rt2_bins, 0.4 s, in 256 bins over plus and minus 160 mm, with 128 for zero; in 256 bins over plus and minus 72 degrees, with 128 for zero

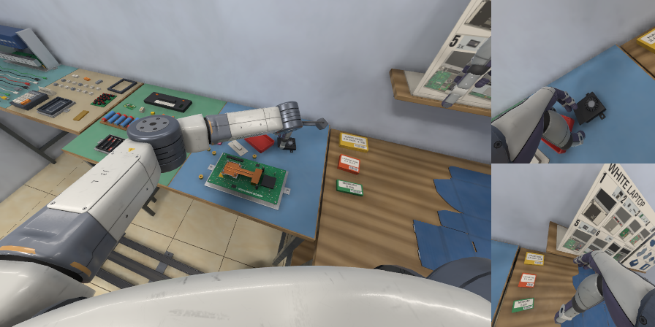R 411 -450 367, 0 0 -100, 62 -79 0, 96, tips 15 -12 123, 21 106 124, 4 106 125, -13 107 122, -28 104 102. L 593 -191 53, 0 -1 -100, -98 22 -1, 46, tips 15 -16 124, 23 -76 125, 6 -79 125, -10 -41 66, -21 -39 60. Base. Head -5 54. Camera 123 -6 564, 59 -5 -81, -9 -100 0

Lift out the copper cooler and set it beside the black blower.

0 128 128 128 128 128 128 0 128 128 128 128 128 128 128 128 128 128 128 128 128 128 128 94 167 141 127 127 121 155 128 125 128 128 129 128 128 131 128 128 128 128 128 128 128 128 128 128 128 128
